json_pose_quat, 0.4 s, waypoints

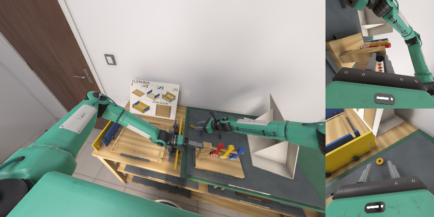R 688 -126 66, 31 71 -64, 92 -40 0, 47. L 462 -110 173, 1 -100 -3, -31 -3 95, 22. Base. Camera 137 17 719, 71 16 -69, 22 -98 0
{"right": {"position": [0.688, -0.126, 0.066], "rotation": [0.232, -0.757, -0.496, -0.357], "gripper": 0.047}, "left": {"position": [0.462, -0.110, 0.173], "rotation": [0.688, 0.709, -0.110, 0.111], "gripper": 0.022}, "base": [0.000, 0.000, 0.000]}

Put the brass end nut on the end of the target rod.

{"right": {"position": [0.698, -0.101, 0.040], "rotation": [0.228, -0.764, -0.489, -0.353]}, "left": {"position": [0.462, -0.111, 0.173], "rotation": [0.689, 0.708, -0.112, 0.110], "gripper": 0.000}}
